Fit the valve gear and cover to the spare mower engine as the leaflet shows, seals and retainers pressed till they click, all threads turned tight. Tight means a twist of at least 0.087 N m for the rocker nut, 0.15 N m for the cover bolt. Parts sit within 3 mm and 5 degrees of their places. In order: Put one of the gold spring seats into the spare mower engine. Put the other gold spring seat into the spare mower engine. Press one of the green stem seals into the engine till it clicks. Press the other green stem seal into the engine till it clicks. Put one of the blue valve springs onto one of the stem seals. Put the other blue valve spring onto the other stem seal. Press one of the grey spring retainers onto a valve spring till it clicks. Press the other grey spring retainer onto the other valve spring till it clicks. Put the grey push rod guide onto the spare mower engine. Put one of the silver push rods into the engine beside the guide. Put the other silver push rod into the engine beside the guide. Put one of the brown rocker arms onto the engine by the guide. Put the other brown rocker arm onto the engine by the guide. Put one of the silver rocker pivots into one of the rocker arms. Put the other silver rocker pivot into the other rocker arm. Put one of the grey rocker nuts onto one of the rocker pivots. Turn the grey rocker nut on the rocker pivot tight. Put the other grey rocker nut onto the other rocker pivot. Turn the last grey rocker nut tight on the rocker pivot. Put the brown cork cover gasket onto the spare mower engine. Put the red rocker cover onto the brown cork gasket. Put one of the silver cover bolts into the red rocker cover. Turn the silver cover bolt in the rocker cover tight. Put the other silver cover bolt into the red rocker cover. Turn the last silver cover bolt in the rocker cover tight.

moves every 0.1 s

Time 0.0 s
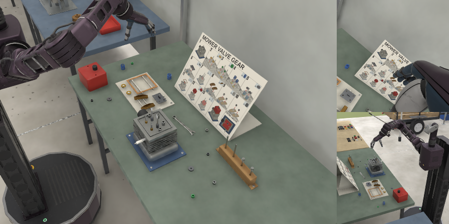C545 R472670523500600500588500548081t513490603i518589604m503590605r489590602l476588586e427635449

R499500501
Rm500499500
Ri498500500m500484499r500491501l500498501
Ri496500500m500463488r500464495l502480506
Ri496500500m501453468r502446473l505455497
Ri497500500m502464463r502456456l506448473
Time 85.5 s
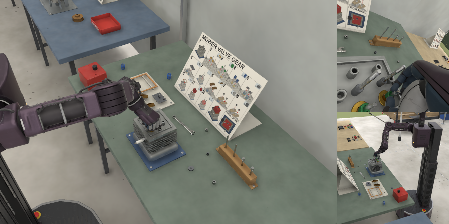C545 R485736466500600500591500458003t514527590i515548591m506537561r492534554l483533549e460655418

R499507500l500500498
R499508500t501503499r500500499
R499508501t501504499i501495498m500500499l500501499
R499507501t501505499m500500499r499501499
Rt501506498i501494498
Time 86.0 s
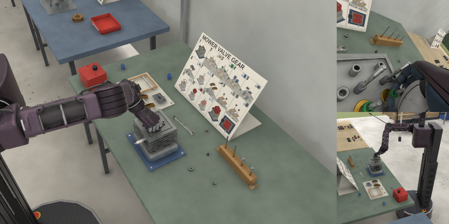C545 R485738466500600500591500458003t515527590i516547590m506537559r492534553l482534548e460657419

hold
Rt501508498i500493498m500500499r500500499l500500499
hold
Rt501509497i501492497m500500499
hold
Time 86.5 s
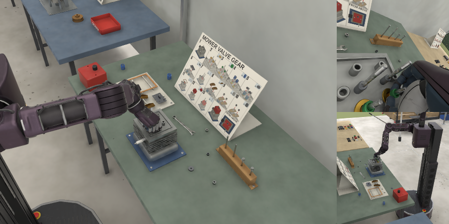C545 R485739466500600500591500458001t514528590i516546591m506537558r492534552l482534547e460657419

Rt501510496i502490494m500500499r500500499l500500499
R499499501t502511495i502489494
R499496501
R499492502t502512494i502488492m500500499r500501499
R499490501m500500498l501500499
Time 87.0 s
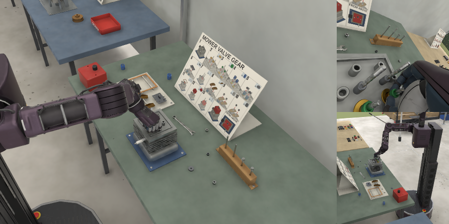C545 R485738466500600500591500458001t514528590i515546593m506537557r492535551l482534546e460657419

R499491501t502514493i503486490r500501498
R499493501t502515493i503485489m500501498l500501499
Ri503485490
Rt503515492i503484488
hold
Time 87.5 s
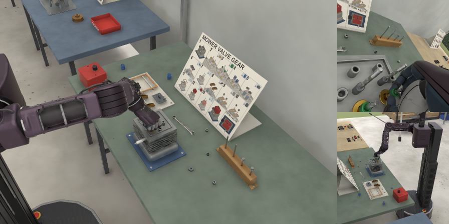C545 R485736466500600500591500458000t514530590i516545593m506538555r492535549l482535545e460656418

Rt503512494i503487491
Rt501504498i501495497
Rt500499500i500501500
Rt500497500i500503500
Rt500495500i500505499
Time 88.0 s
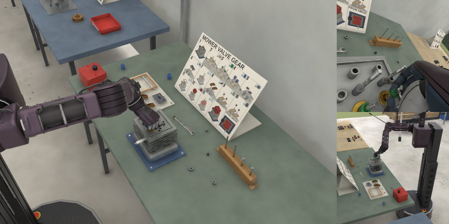C545 R485736466500600500591500458003t513528591i516547594m506538555r492535549l482535545e460655418

Rt501492500i499510498m500499503r500500502l500499502
Rm500500505
Rt501499500i499504499
Rt500503500m500500504r500500502l500500501
R499501500t500503500m500499503l500500501
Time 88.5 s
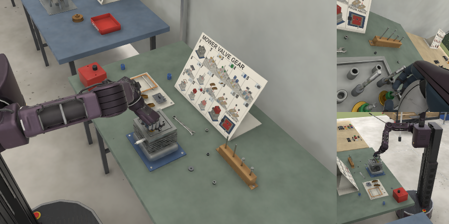C545 R485736466500600500591500458012t514522591i515556592m506537560r492535551l481534547e460655418

R499503500
R499503500r500500502l500500501e499499502
R498502500l501500501
Rl501500501
Rr500499502l501499502
hold
Rt500504500i500495500
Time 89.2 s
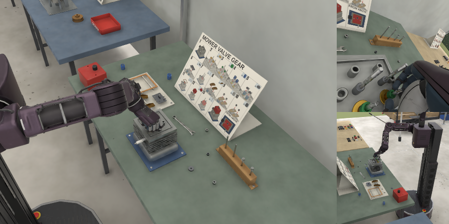C545 R485737466500600500591500458010t514524591i515555591m506536562r492534555l482533549e460655419

hold
Rt500504500
Ri500495500
Rt500497500i500495500
Rt500498499i500499499
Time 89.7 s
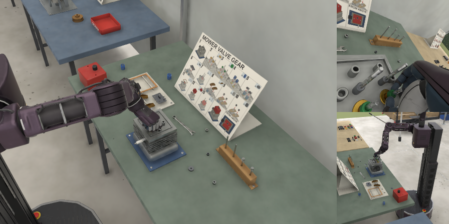C545 R485737466500600500591500458004t514526591i515549592m506536562r492534556l482533550e460655419

Rt501502498i501498498m500500499r500500499l500500499
Rm500500497r500500497l500500498
Ri501497499
Ri500497499m500500497l501500498
Rt500503500m500500497r500500498l501500498
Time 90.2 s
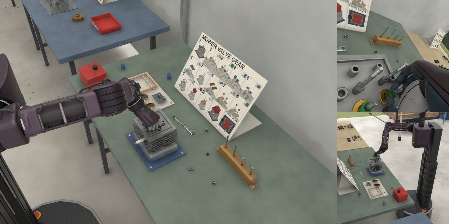C545 R485737466500600500591500458004t515527590i516548591m506536559r492534553l482533548e460655419

Ri500497499r500500498
Rr500500498
Rt500505498i501495498r500501498l500501499
Rt501510495i502490495
Rt502516492i503486491m500501499l500501499
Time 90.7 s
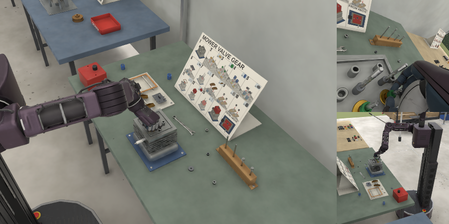C545 R485737466500600500591500458002t514528590i516548591m506536557r492535550l482533546e460655419

R499496501t502516492i503485490m500500498r500501498l500501499
R499493501t502516492i503484490m500500498l500501498
Rm500500498r500501498
hold
Ri503484489m500501498r499501499
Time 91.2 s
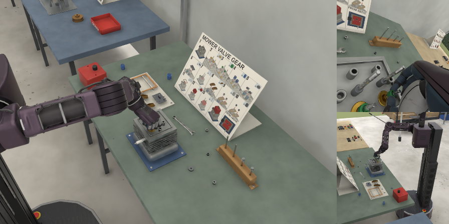C545 R485735466500600500591500458001t513529590i516547592m506537554r492536548l482535543e460654419

hold
hold
R499501500
R500503500
R500504500
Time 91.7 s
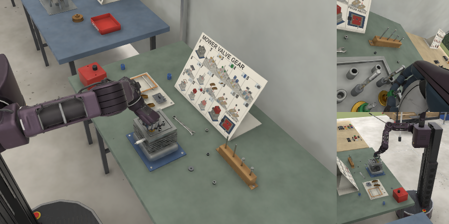C545 R485736466500600500591500458002t513529590i516547592m506538553r491536548l482535543e460655418

R500503500
R500502500
hold
hold
Rt503512494i502488492
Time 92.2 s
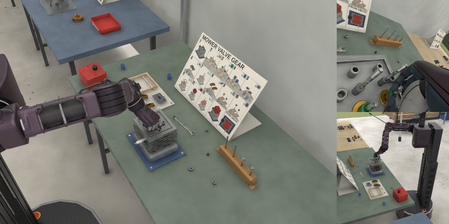C545 R485737466500600500591500458002t513528590i516547592m506538553r491536548l482535543e460656419

Rt501504499i500495498
Rt500499500i500501500
Rt500497500i500503500
Rt499496500i500505499
Rt500495501i499508499m500499504r500498503l500499501
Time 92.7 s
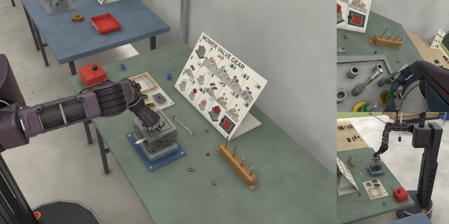C545 R485737465500600500591500458008t513524590i516551592m506538553r491536548l482535543e460656419

Rt501496500i499506500m500500505r500500503l500499505
Rt501501500i499503500m500500505r500498505
Rm499500505r500500503l500499503
R498498500t501503500m499500504l500500501
R498497500500499499500m500499504r500500502l500500501
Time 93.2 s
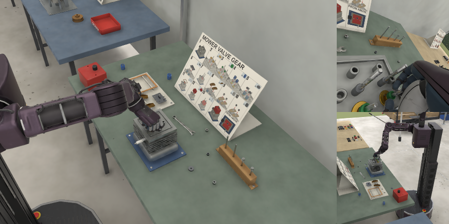C545 R485736465500600500591500458010t514524591i514555591m505537560r491535553l482533548e460656419

R498496501m500500502
R498497501l501500501
Rr500500501
hold
Rt500504500i500495500r500499501l500500501
hold
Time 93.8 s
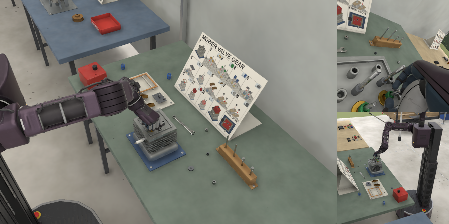C545 R485736466500600500591500459009t514525591i515555592m505537562r491534555l482533549e460655418

Ri501495500
Rt500497500i501495500
Ri501495500
Ri500495500
Rt500503498i500497498
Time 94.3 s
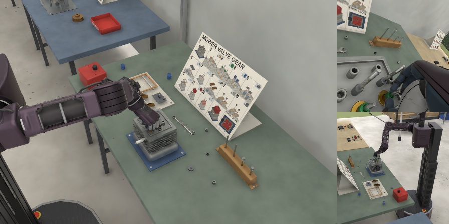C545 R485736466500600500591499459006t514524591i516547592m505537562r491534555l482533550e460655418

Rt501513494i502490493m500500498r500500498l500500498
Rt503520489i504484487m500500497
Rr500500497l501500498
Rt502515493i503485491m500500497l501501498
R499502500t501510496i502489494r500500498
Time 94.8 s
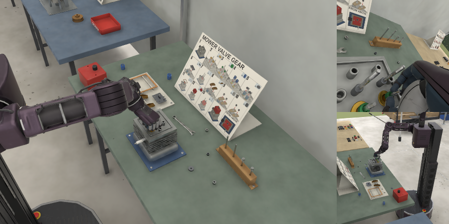C545 R485735465500600500591500459003t515527590i516547592m505537559r491534553l482533548e460655418

R499504500m500500497r500500498l500500498
R499507501t501513494i502487492r500500498l500500498
R499509501t502515493i502485490m500500498r500500498
R499512501500500501500t502517491i502483488m500500498r500501498l500500498
R499513500t503519490i504482487m500500498r500501498l500501498
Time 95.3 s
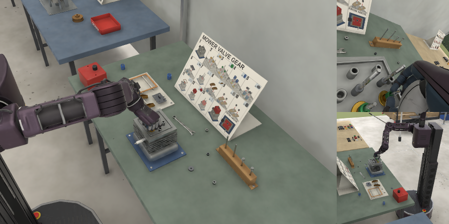C545 R485736466501600500591499459003t514527589i516547591m505537555r492534550l482534545e460655418

R499513501t503521488i504480485m500500498r500501498
Rt503522488m500501498
Rr500501499
Rl500500499
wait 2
R499507501
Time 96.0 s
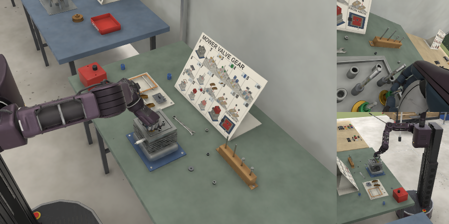C545 R485736465501600501591499459003t514527589i516548591m505538552r492535547l481535543e460656418

R499503501
R499500501
R499498501
Ri505479484r500501499
hold
Rt503518489i504482486
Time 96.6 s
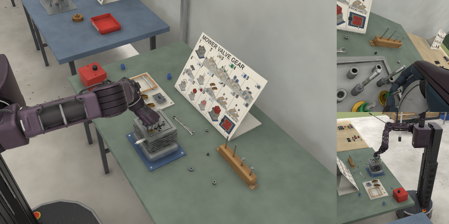C545 R485736466500600500591500459003t514528590i515548592m505538552r492536547l481535542e460655418

R499499500t502513492i503486490m500500499r500501499l500501499
Rt502510495i503489493l500501500
Rt501505498i501494497
Rt500501500i500499500m500500501r500499501l500499501
Rt500498500i500502500m500500501l500499500
Rt500496500i500505500
Rt500493500i499509499m500499503r500500501l501499502
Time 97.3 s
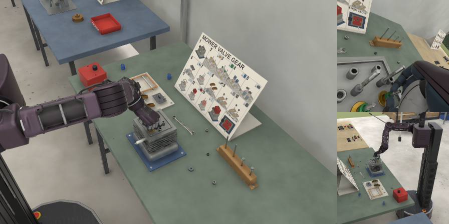C545 R485735465500600500591500459006t514526591i515549592m505538553r492536547l481535542e460655418

Rt500497500i499506499m500500505r500499503l501498503
Rm500500505l500500504
Rt500502500m500500505r500498505l500499502
Rm500500504r500500503l501499504
R499502501m500499504r500500503
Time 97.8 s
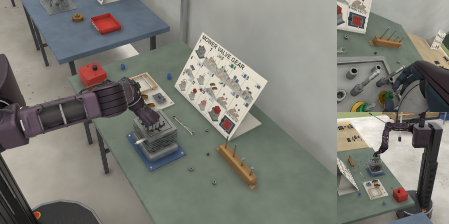C545 R485736465500600500591500459011t514523591i514555591m505537560r492534552l482533547e460655418

R499503501r500500502l501500503
hold
R499501500r500500502
Rt500504500i500495500r500500502
hold
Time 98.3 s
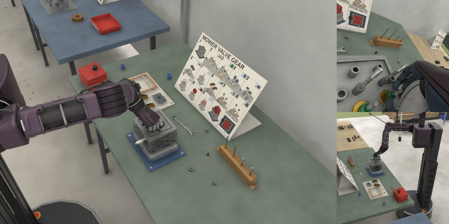C545 R485737466500600500591500459009t514525591i515555592m505536562r492534555l482533550e460656418

Rt500504500
Rt500498500i500495500
Ri500495500
Ri500495500
Rt500500499i500499499
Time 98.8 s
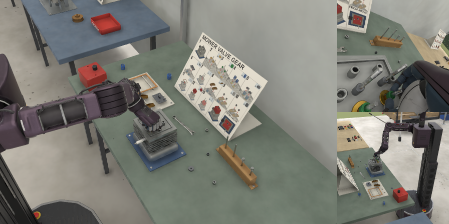C545 R485737465500600500591500459006t514524591i515548592m505536562r492534556l482533550e460656418

Rt501504498i501497498m500500499r500500498l500500499
Rm500500497l500500498
Rr500500497
Rt500503499i500497498m500500497l500500498
Ri500496498m500500497r500500498l500500498
Rr500500498
Rr500500498l500501498
Rt501507497i502493496l500501499
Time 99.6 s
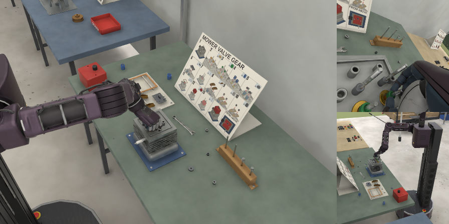C545 R485737465500600500591500459004t514526590i515547591m505536557r492534551l482533546e460656418

Rt502513494i503488493m500501499r499501498l500501499
R498498501t502516492i503485490m500501498l500501499
R498494501t502516492r500501498l500501498
R498493501t502517491i504484489m500500498r500501498
Rt502516491i504483488m500500498
